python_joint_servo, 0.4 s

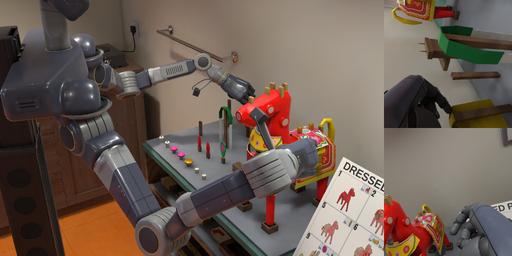R joints 57 62 -13 69 90 -102 11, 502 -381 338, 3 86 -51, 99 4 13, 20, tips 17 23 106, 17 72 107, 6 44 74, -10 40 66, -21 39 60. L joints 56 63 -66 72 81 -53 -85, 659 313 144, 64 18 -75, -30 95 -2, 11, tips 15 -28 124, 15 -65 125, 6 -44 74, -10 -40 66, -22 -39 60. Torso joints 513. Base. Camera 134 -1200 832, 18 88 -44, 98 -21 -4
right.servo_j([0.998, 1.077, -0.222, 1.198, 1.569, -1.787, 0.197])
right.gripper.move(0.020)
right.move_thumb(0.017, 0.023, 0.106)
right.move_index(0.017, 0.072, 0.107)
right.move_middle(0.006, 0.044, 0.074)
right.move_ring(-0.010, 0.040, 0.066)
right.move_little(-0.021, 0.039, 0.060)
left.servo_j([0.972, 1.108, -1.144, 1.263, 1.420, -0.933, -1.483])
left.gripper.move(0.011)
left.move_thumb(0.015, -0.028, 0.124)
left.move_index(0.015, -0.065, 0.125)
left.move_middle(0.006, -0.044, 0.074)
left.move_ring(-0.010, -0.040, 0.066)
left.move_little(-0.022, -0.039, 0.060)
torso.move(0.513)
base.move(0.000, 0.000, 0.000)

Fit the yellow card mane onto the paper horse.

right.move_index(0.017, 0.072, 0.108)
right.move_middle(0.006, 0.044, 0.073)
left.servo_j([0.970, 1.108, -1.144, 1.261, 1.420, -0.932, -1.483])
left.gripper.move(0.004)
left.move_thumb(0.015, -0.034, 0.124)
left.move_index(0.015, -0.062, 0.125)
left.move_little(-0.021, -0.039, 0.060)
